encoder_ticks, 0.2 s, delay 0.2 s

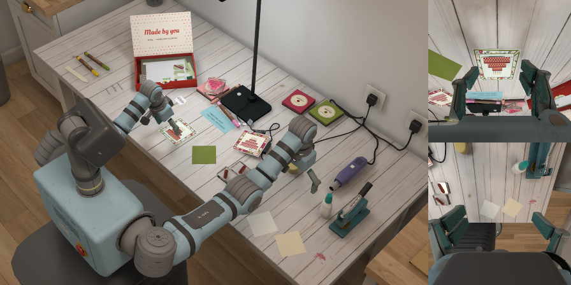R joints 75 0 42 0 -114 0, 569 -212 219, 6 0 -100, 0 -100 0, 120. L joints 38 20 74 17 -95 -6, 527 349 57, 29 3 -96, 1 100 3, 81. Torso joints 304. Camera -310 -784 1527, 46 49 -75, 73 -69 0
2903,2047,2532,2047,750,2049,120,2475,2273,2894,2240,962,1975,81,304

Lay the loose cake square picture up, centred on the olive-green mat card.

2902,2047,2531,2047,752,2049,120,2467,2269,2863,2237,1001,1967,81,304
